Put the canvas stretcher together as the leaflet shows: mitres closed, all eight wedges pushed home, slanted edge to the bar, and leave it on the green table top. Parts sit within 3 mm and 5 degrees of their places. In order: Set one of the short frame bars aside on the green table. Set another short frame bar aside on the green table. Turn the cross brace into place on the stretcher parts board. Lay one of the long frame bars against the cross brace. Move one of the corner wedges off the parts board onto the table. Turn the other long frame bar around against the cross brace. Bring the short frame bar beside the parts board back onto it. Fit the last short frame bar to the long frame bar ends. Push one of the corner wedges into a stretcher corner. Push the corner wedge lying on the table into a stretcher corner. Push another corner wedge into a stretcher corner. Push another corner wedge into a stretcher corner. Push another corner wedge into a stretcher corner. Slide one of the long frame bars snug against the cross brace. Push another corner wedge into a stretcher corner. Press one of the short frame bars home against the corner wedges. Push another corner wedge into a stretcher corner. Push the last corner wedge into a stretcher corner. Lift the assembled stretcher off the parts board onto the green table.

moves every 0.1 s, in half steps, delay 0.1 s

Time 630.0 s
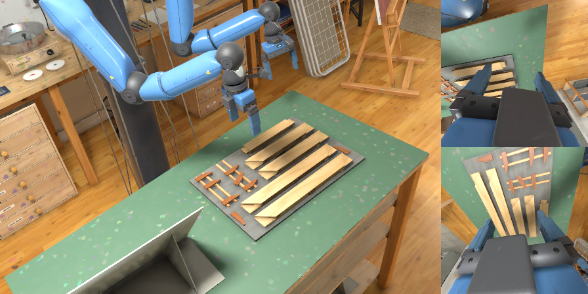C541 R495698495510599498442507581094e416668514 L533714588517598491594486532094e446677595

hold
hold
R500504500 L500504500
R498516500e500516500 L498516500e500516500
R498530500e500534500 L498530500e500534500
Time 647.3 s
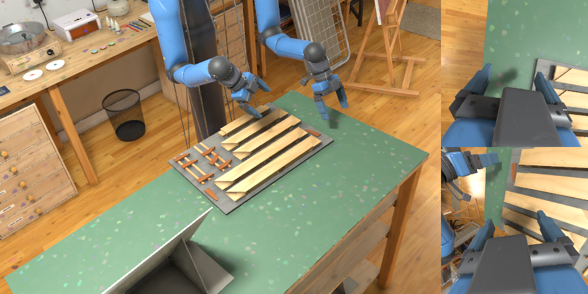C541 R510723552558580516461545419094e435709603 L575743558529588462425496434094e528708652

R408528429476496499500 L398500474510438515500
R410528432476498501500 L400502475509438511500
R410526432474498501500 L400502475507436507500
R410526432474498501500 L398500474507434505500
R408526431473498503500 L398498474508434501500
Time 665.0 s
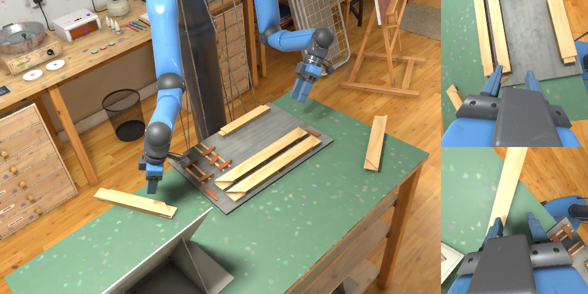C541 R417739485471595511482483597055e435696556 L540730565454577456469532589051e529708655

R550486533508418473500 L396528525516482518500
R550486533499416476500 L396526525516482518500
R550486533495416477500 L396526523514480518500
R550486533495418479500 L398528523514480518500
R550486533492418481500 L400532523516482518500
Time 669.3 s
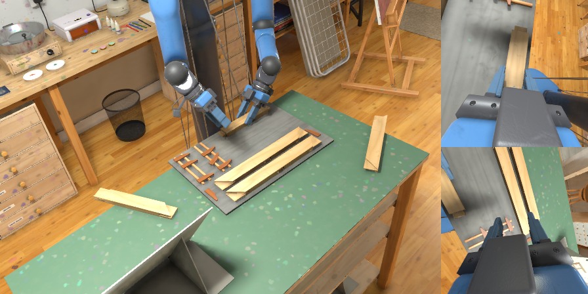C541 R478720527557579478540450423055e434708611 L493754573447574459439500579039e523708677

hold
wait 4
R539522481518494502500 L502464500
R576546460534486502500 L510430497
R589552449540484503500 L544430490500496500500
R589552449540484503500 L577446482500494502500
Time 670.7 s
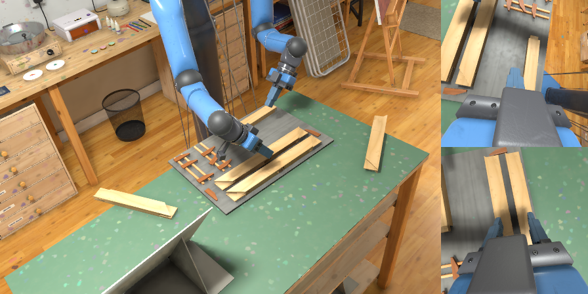C541 R510739510554579530558491419055e448701568 L518735568449574456435500576000e522709668

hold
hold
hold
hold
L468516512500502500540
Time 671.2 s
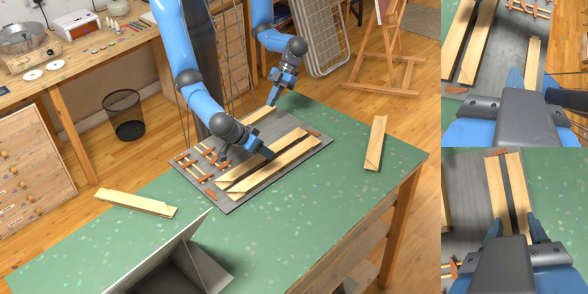C541 R509739510554578530558491419055e449700566 L518735568449574456434500575000e523709667

L436530526500502500540
L427536533500502500540
L434534530498502500540
L459522519498502500540
L489506507500500500529
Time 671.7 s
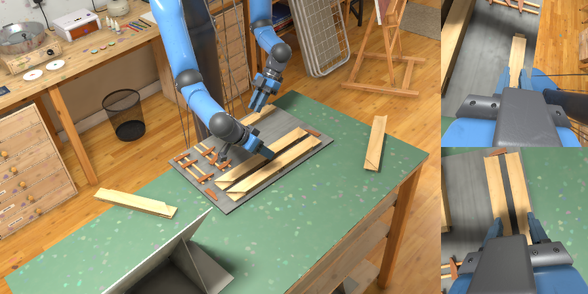C541 R509739510554578530558491419055e449700566 L502743574449574457436500577029e521708677

hold
L502500498
hold
hold
hold
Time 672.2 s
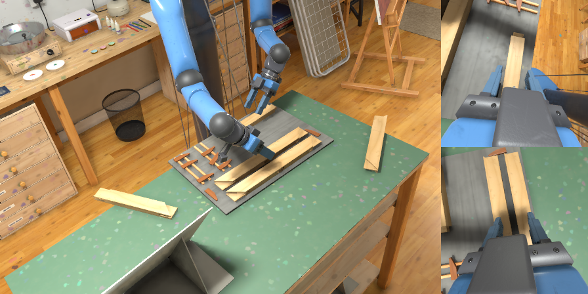C541 R510739509554578530558491419055e449700566 L502743574449574457436500577051e522708679

hold
L497516496
L491530491
L491532491
L493530493
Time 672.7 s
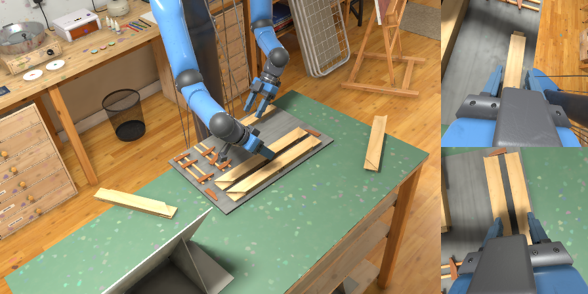C541 R509739510554578530558491419055e449700566 L501748573449574457436500577051e522708678

L493528495
L493524495
L494514497
hold
L500500500
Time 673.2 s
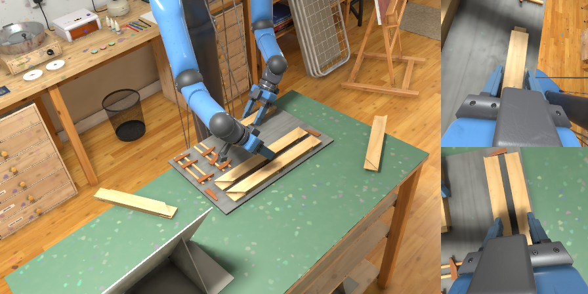C541 R509739510554578530558491419055e449700566 L499754572449574457436500577051e522708677

hold
L500500500500500500460
L500500500500500500460
L500500500500500500460
L500498500500500500460
L500498500500500500490
L500500500500500500490
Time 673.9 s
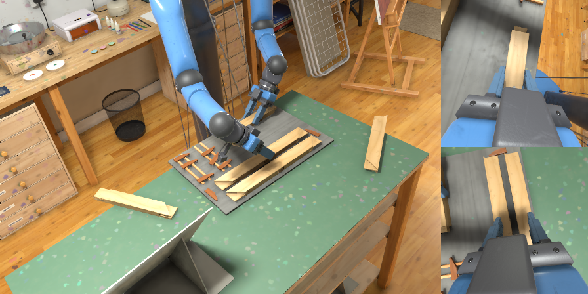C541 R509739510554578530558491419055e449700566 L499754572449574457436500577039e522708677

L500500500500500500490
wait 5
R524514487510496499500 L504468501
R546530474520492499500 L506436499
R541524477518492500500 L529432494500498500500
R519510490 L571444483500496500500
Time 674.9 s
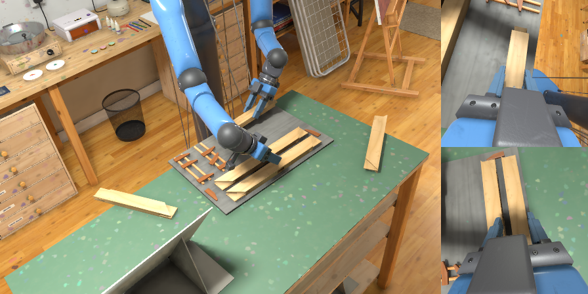C541 R516743506553575540561499421055e453695558 L501745572449574457435500576039e522708676

L600454479500496500500
L610462480500494500500
L614466479500494500500
R500500500 L616468477500494500500
R500502498 L616468475502494500500
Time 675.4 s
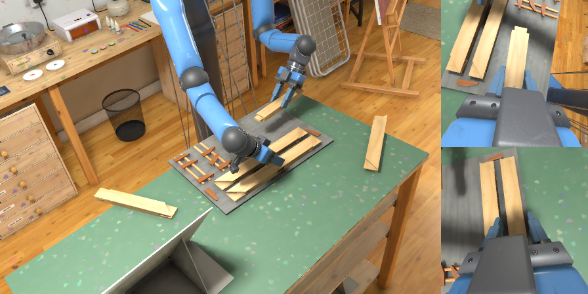C541 R517743506553574541561500421055e455692555 L529733566451574454432500573039e523709664

L616468475502494498500
L616466475500492498500
L616466477500492500500
L614466477500494500500
L614466477500494498500
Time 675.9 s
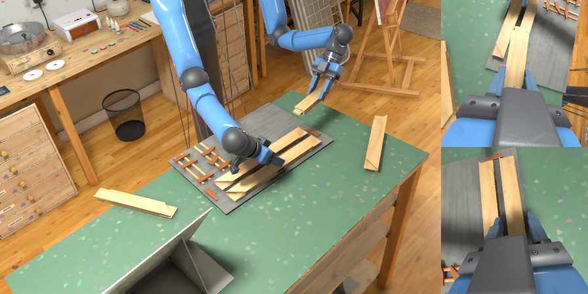C541 R517743505553574541561500421055e455692555 L561724559454574451427499569039e537706647

L589474482
L541488491500498500500
hold
L498498502
hold
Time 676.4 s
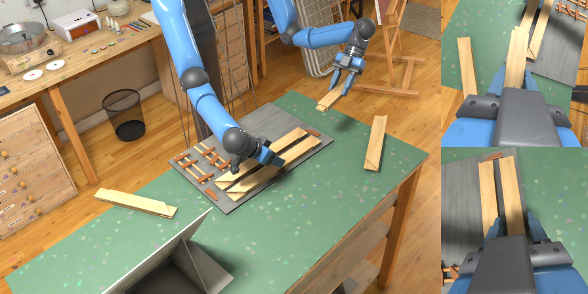C541 R517744505553574541561500421055e455692555 L576720556455574450426499567039e549701639

hold
hold
R506516503
R509530507
R509532509
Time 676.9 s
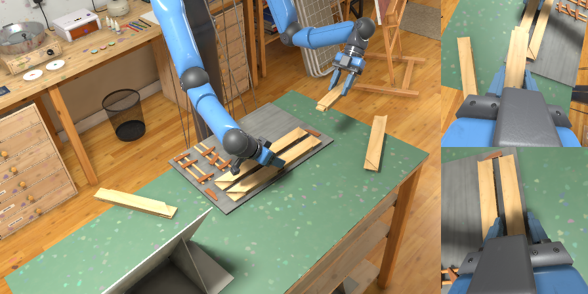C541 R518746506553574541561500421055e455692555 L576720556455574450426499567039e549701639

R507528507
R507526507
R507524507
R504516503
hold
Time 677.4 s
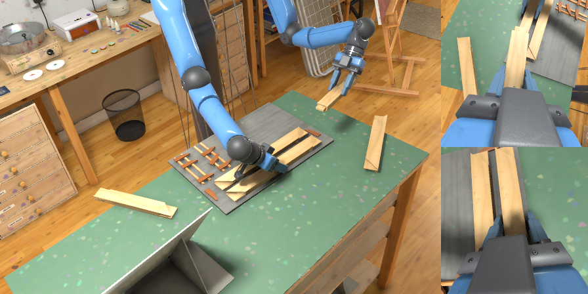C541 R520754508553574541561500421055e457692555 L576720556455574450426499567039e549701639

R500498500
hold
R500500502500500500460
R500500500500500500460
R500500500500500500460
hold
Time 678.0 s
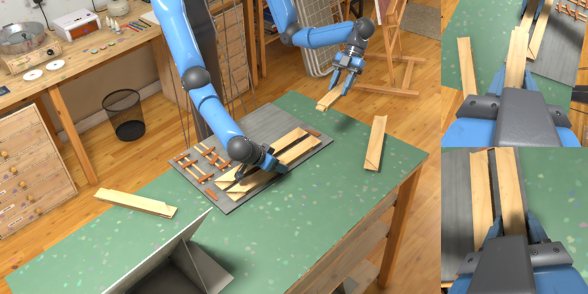C541 R520754508553574541561500421055e457692555 L576720556455574450426499567039e549701639

R498498500500500500460
R498498500500500500490
R500498500500500500490
R500498500500500500490
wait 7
R500498502
hold
hold
hold
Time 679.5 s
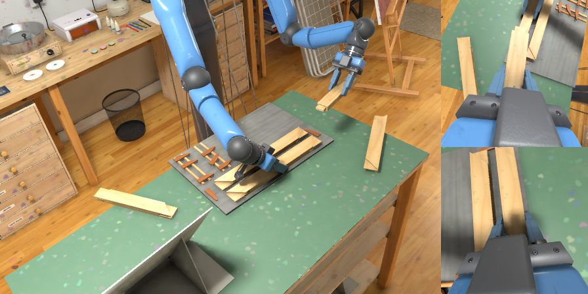C541 R520754508553574541561500421045e457692555 L576720556455574450426499567039e549701639

R499464504
R498436516
R497452554
R496482594
R495496612
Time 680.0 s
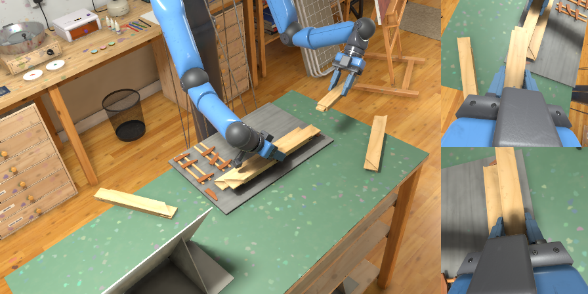C541 R519745516552575540561500421045e455696562 L576720556455574450426499567039e549701639

R497498615
R497500617
R495500614
R495500612
R495500614
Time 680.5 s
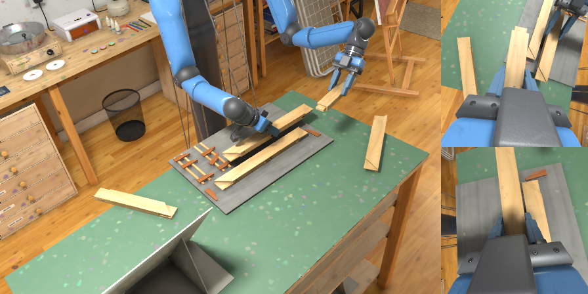C541 R518745548552575540561500421045e445707588 L576720556455574450426499567039e549701639

R495500614
R495498612
R495498612
R496504606
R496526572
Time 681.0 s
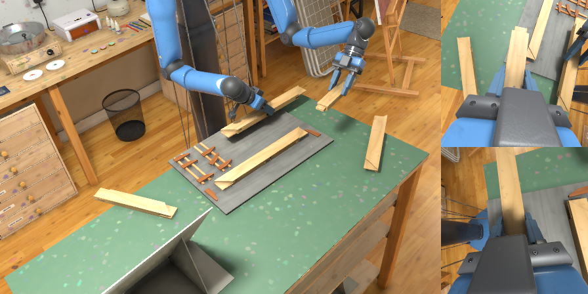C541 R517745579552575541561500421045e430708608 L576720556455574450426499567039e549701639

R498544534
R499542510
R500528502
R500512500
hold
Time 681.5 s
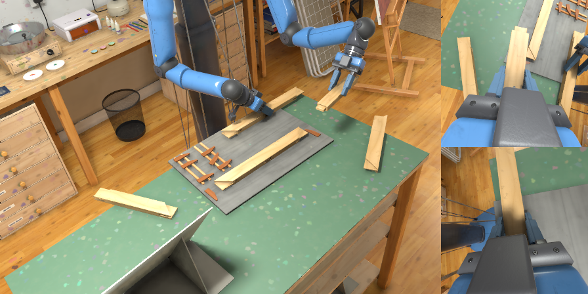C541 R517754587552574541561501421045e423707612 L576720556455574450426499567039e549701639

hold
R500500500500502500510
hold
hold
hold
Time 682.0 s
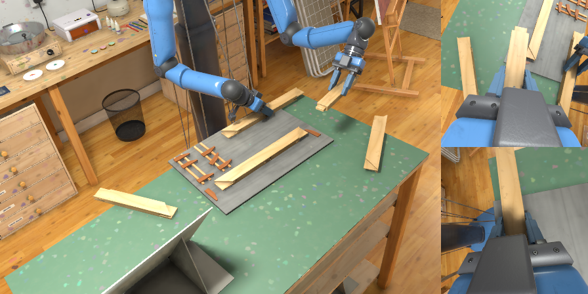C541 R517754587553574541561500421045e423707612 L576720556455574450426500567039e549701639

hold
hold
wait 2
R491464491500500500469 L501516540500490500500
R488434480501504504500 L503532581500482500500
R517450464505524523500 L503538597498480500500
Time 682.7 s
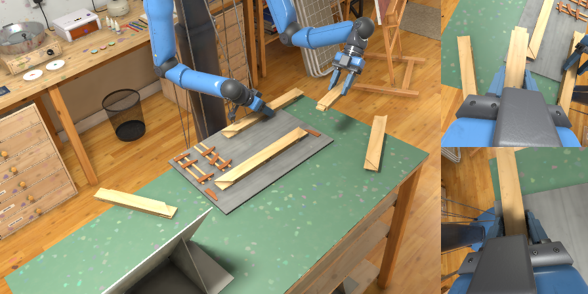C541 R516751585553574541561501420055e423707613 L576721559457574449424499564039e547703642

R553482449510546544500 L501538597500480500500
R575498435511560554500 L504540595502480500500
R582504428509568556500 L506542592502480500500
R584506428505572553500 L506540592500480500500
R582504432500574548500 L503536587500482500500
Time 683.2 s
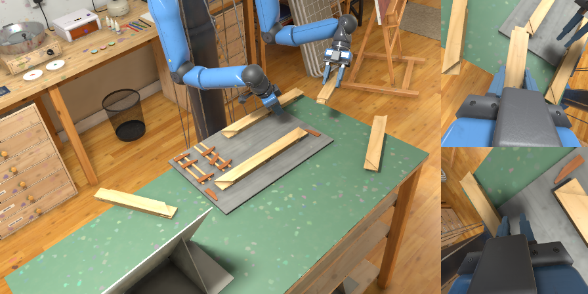C541 R530745571536589527516523404024e443708597 L577732586468574441412500548039e530708661

R579502434494576546500 L499522554
R577502434491578541500 L500506518
R573512437488572533500 L502500502502500500500
R564524444484562528500
R541520461487542519500
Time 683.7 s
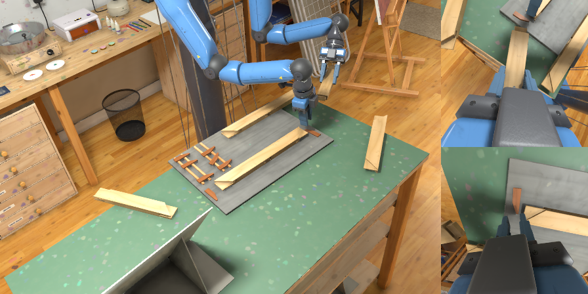C541 R552747552508599506441510420024e476696583 L578737599473574439408500540039e522709665

R516508486495518505500 L498500500
hold
R498498502
hold
R500500498500500500500
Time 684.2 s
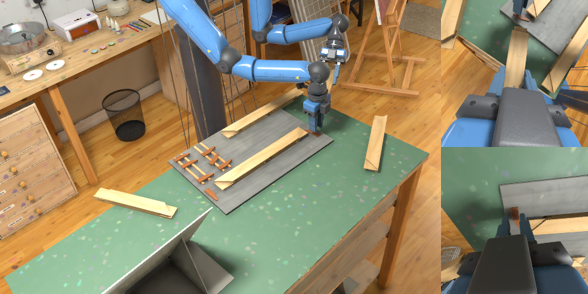C541 R558750547500600500426500432024e485690580 L578737598473574439408500540039e522709665

hold
R500500500
hold
R498506500
R500518498
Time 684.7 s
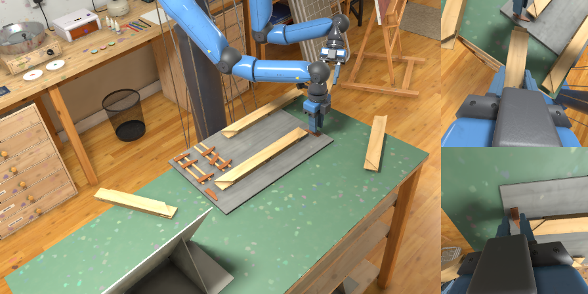C541 R558750547500600500426500432024e485690580 L578738598473574439408499540039e522709665

R500522498498502500500 L500498500
R500520498
R500518500
R500514500
R500510500
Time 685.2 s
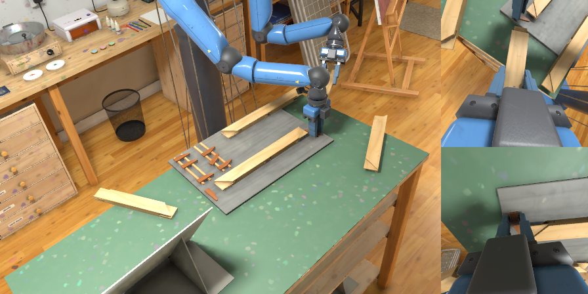C541 R558755547500600500426500433024e485690580 L578737598473574439408499540039e522709665

hold
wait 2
R500500500500500500497
R500500500500500500496
hold
hold
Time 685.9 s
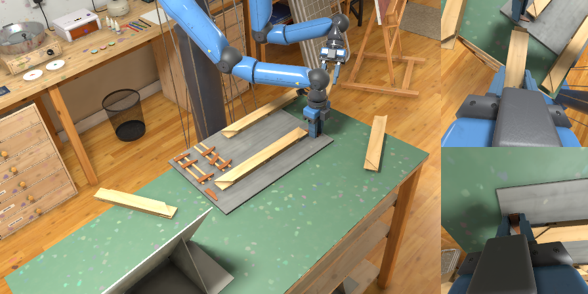C541 R558756547500600500426500433021e485690580 L578737598473574439408499540039e522709665

R500500500500500500497
hold
R500500500500500500497
hold
hold
R500500500500500500496
R500500500500500500508
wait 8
R500502500
hold
hold
R498464498500502500490
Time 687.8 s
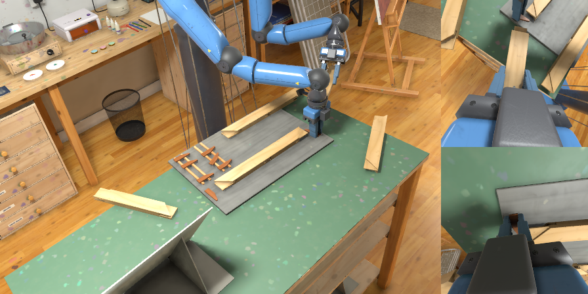C541 R558756547500600500426500433017e486690580 L578737598473574439408500540039e522709665

R495434489500510500500
R485448460500538500500
R471478428500568500500
R465492413500580500500
R465498411500582500500
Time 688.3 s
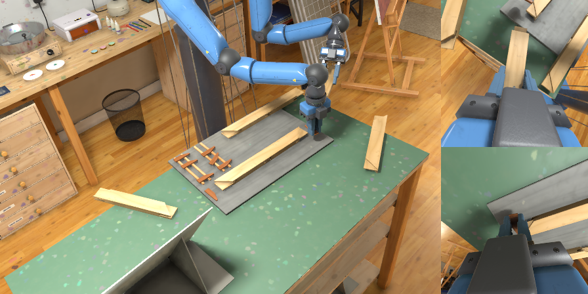C541 R553746535500600500407500464017e484689576 L578737599473574439408500540039e522709665

R465500411500582500500
R465498413500582500500
R465498413500582500500
R467500413498580500500
R467512415498580500500
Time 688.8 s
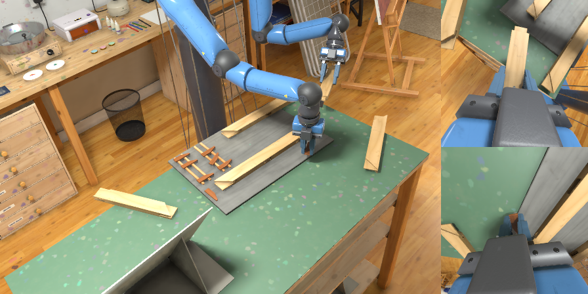C541 R544746510500600501409500542017e483684563 L578737598473574439408499540039e522709665

R468524421498574500500
R479540447500550500500
R491552475500524500500
R497544492498508500500
R500528500
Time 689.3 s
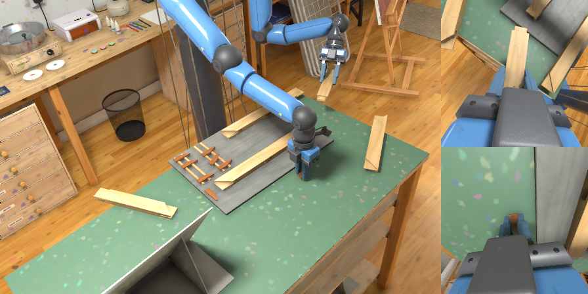C541 R538757496500600501439499579017e485673550 L578737598473575439408499540039e522709665

R502512502
hold
hold
R500500502500500500510
R500500502500500500507
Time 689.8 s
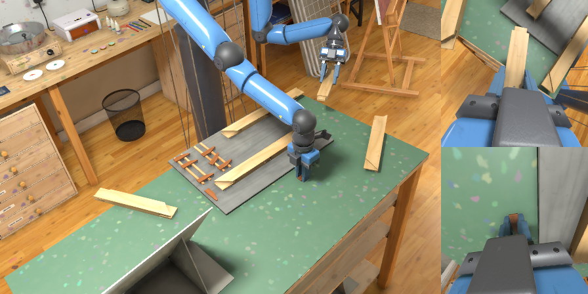C541 R538759496500600500439500579017e487670549 L578737598473574439408499540039e522709665

hold
hold
hold
hold
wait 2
R494478501500500502532
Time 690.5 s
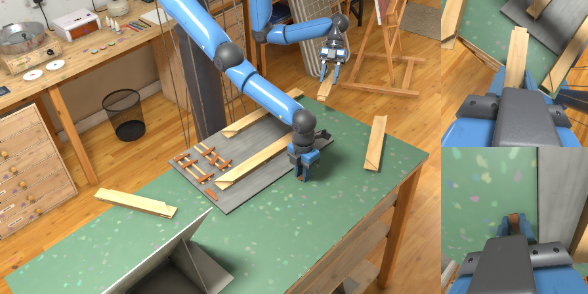C541 R538759496500600500439500579024e487670549 L578737598473574439408499540039e522709665

R489454505497500504500
R487446506495500505500
R485446506495500507500
R459454517488500517500
R427464531476500531500
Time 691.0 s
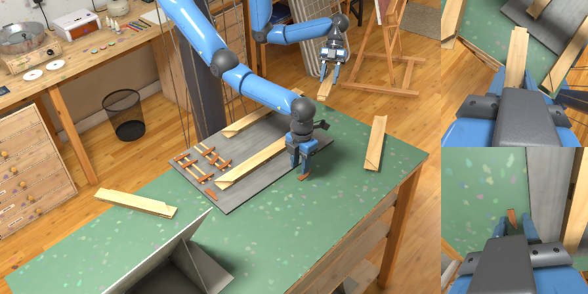C541 R535748497496600497439500579042e482679555 L578737598473574439408499540039e522709665

R402476541468500542500
R389486548463500548500
R384496551463500550500
R387504550463500550500
R417506535473500539500
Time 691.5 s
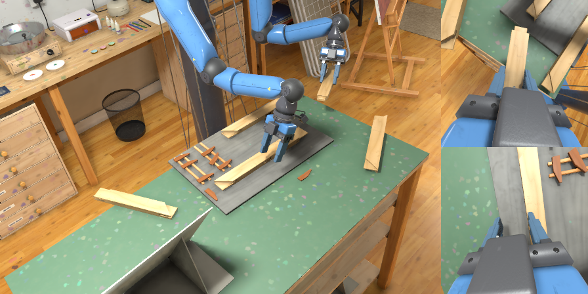C541 R509742508461587469439501579056e470697576 L578737598473574439408499540039e522709665

R464502515487500519500
R494500501
hold
hold
hold
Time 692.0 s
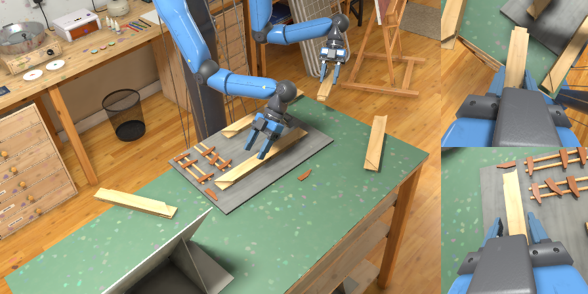C541 R499743513447574459438500579056e464702583 L578737598473574439408499540039e522709665

hold
hold
R494516497
R491532495
R489534492
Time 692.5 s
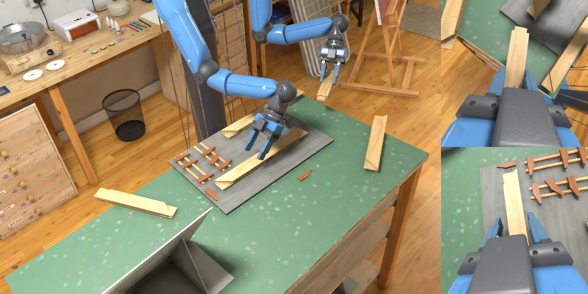C541 R498745512447574459439500579056e464702583 L578737598473574439408500540039e522709665

R491530493
R493528495500500500500
R492524497
R496514497
hold
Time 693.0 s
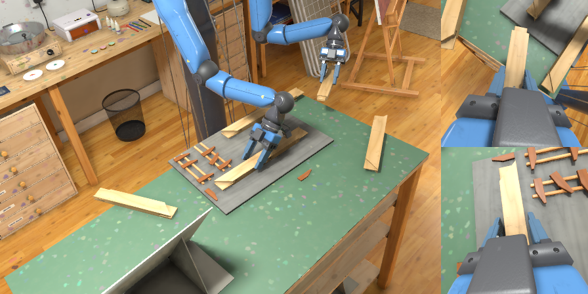C541 R496753511447574459439500579056e463702582 L578737598473574439408499540039e522709665

hold
hold
R498500500500500500460
R498500500500500500460
R500500500500500500460
hold
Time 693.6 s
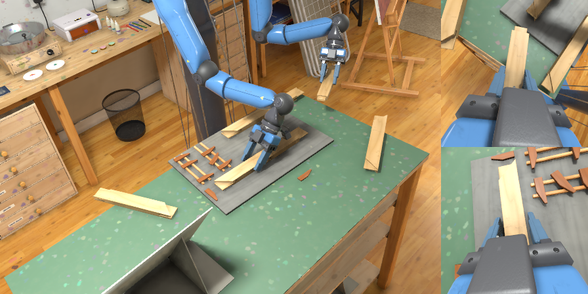C541 R496754511447574459439500579056e463702582 L578737598473574439408499540039e522709665

hold
R500498500500500500460
R500498500500500500490
R500498500500500500490
R500498502500500500490
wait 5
R500464500 L472506464500472500500
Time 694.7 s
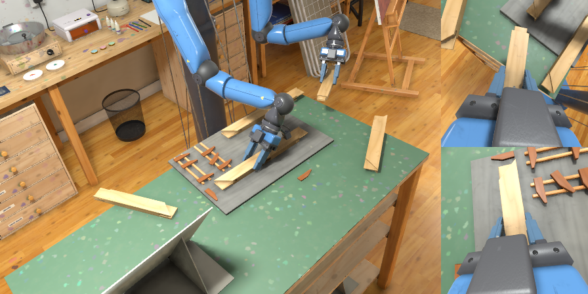C541 R496754511447574459439500579045e463702582 L578737598473574439408499540039e522709665

R500430500502494498500 L447512430500444500500
R503432504504474499500 L437510425498440498500
R505450509506452501500 L440508432498442498500
R509464509504442501500 L448508439498446500500
R513476508502442500500 L453508443498452500500
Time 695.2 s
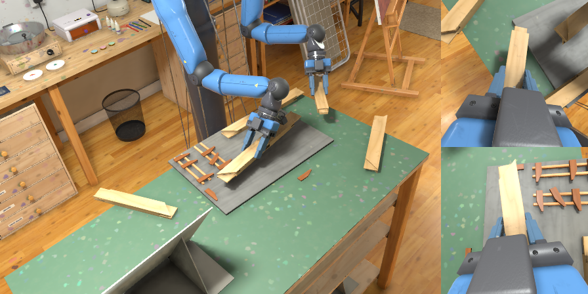C541 R497741511457576452424498565045e458704586 L566741583501575434400500498039e510707678

R513482506500444500500 L455508444498454500500
R513482506498444500500 L455508444498454500500
R513482508498444500500 L453506445498456500500
R511482511498442500500 L451506445498454502500
R514480514500432498500 L444510438498446502500
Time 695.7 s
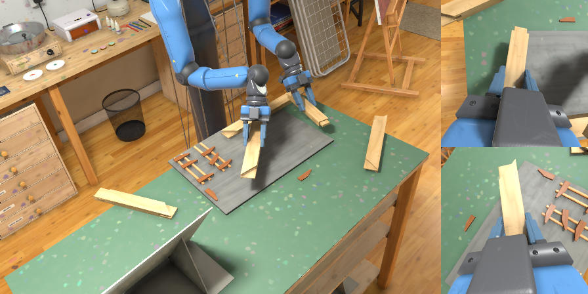C541 R501735514489576436401498515045e444708597 L553743567531575441411501455039e521707680

R516476516500424498500 L444510438500446500500
R517474520498420498500 L465504463500466500500
R517476522498420500500
R517474526500420500500
R516472528500420498500
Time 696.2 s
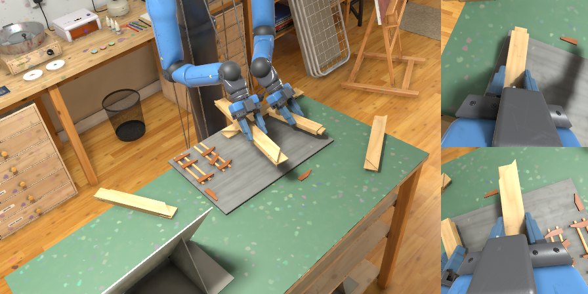C541 R505729518535575445416499445045e432709606 L543745555550574455432501426039e523709661

R514474528500420498500
R512476528500420500500 L500500498
R510476530500420500500
R506478527502426498500
R504486517502456500500
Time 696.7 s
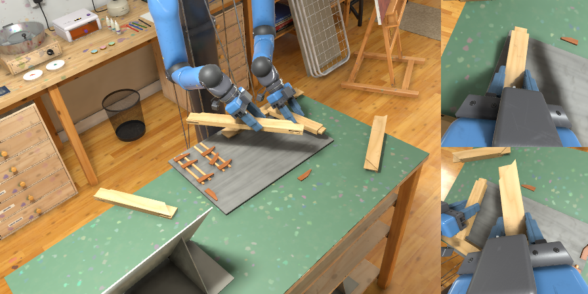C541 R508721526565574485478499402045e436709601 L543745556549574455432500427039e523709661

L500498502
R501498504500498502500
hold
hold
R498500500
